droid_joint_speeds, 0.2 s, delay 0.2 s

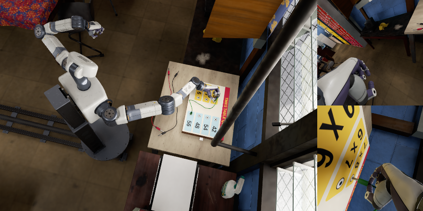R joints 91 28 -125 47 -143 60 -148, 769 -494 101, -3 -90 -43, 100 -4 0, 0, tips 18 36 107, 19 53 108, 7 44 65, -10 42 57, -21 41 52. L joints 107 94 -65 139 93 -95 49, 349 350 292, 0 0 -100, -99 -10 0, 7, tips 17 -31 106, 18 -63 108, 6 -43 74, -10 -41 66, -22 -39 60. Torso joints 623. Base. Camera -61 -777 1682, 27 29 -92, 78 -63 3

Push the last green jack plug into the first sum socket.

[-0.05, -0.03, -0.01, -0.04, -0.01, -0.02, 0.04, 1.00, 0.005, 0.012, -0.007, 0.004, -0.008, -0.006, 0.000, 0.005, -0.006, 0.000, 0.000, 0.000, 0.000, 0.000, 0.000, 0.00, 0.00, 0.00, 0.00, 0.00, 0.00, 0.00, 0.93, 0.000, 0.000, 0.000, 0.000, 0.000, 0.000, 0.000, 0.000, 0.000, 0.000, 0.000, 0.000, 0.000, 0.000, 0.000, 0.000, 0.000, 0.000, 0.00]
